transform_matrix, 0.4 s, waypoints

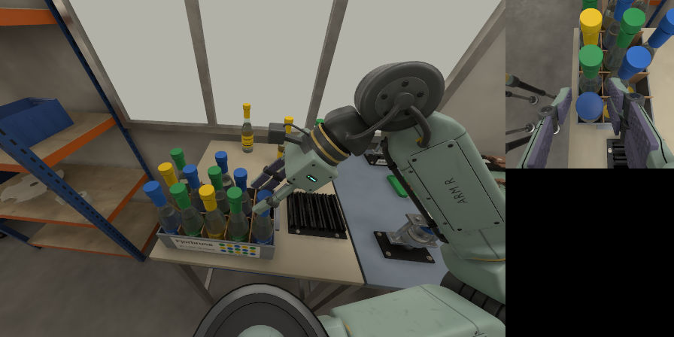R 457 12 243, 0 58 -82, 100 -1 0, 46. Base. Head 6 42. Camera 239 9 512, 74 8 -67, 11 -99 0
matrix: 0.008 1.000 0.000 0.457 0.817 -0.006 0.577 0.012 0.577 -0.005 -0.817 0.243; gripper: 0.046
base: 0.000 0.000 0.000
head: 0.106 0.735

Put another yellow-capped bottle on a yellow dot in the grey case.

matrix: 0.104 0.992 0.068 0.495 0.812 -0.124 0.571 -0.009 0.575 -0.004 -0.818 0.284
head: 0.104 0.734
